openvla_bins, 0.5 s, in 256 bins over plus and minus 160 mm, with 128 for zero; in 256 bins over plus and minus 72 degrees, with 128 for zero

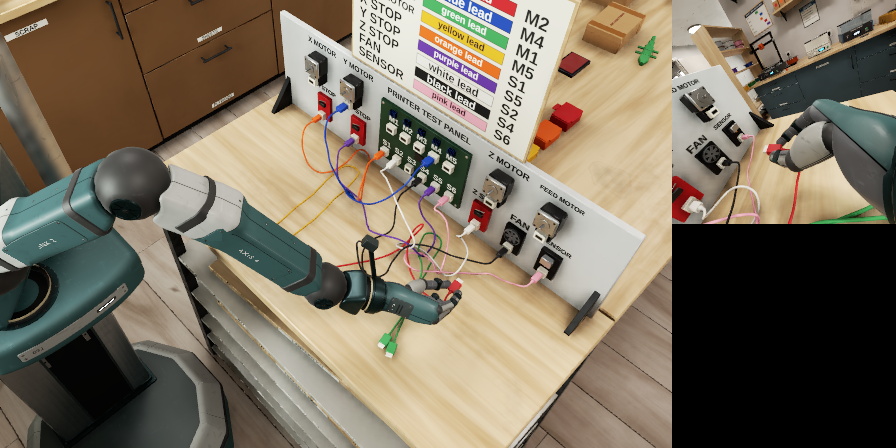R 205 118 1081, 73 -21 66, 62 61 -49, 3, tips 15 34 124, 16 59 126, 7 45 63. Base. Camera 1009, -1 -62 -78

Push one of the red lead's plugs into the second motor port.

128 128 128 128 128 128 0 128 128 128 128 128 128 128 128 128 44 128 127
